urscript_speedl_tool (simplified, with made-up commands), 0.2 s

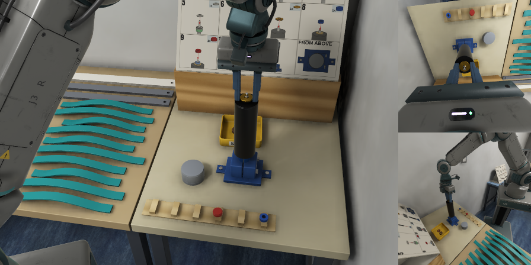R 73 520 671, 1 100 0, -98 1 18, 26. Base. Camera 762, -3 68 73, 100 5 0

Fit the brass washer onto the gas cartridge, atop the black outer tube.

speedl(in_tool([0.000, 0.000, 0.015, 0.00, 0.00, 0.00]), a=5)
rq_move(255)
set_base([0.000, 0.000, 0.00])
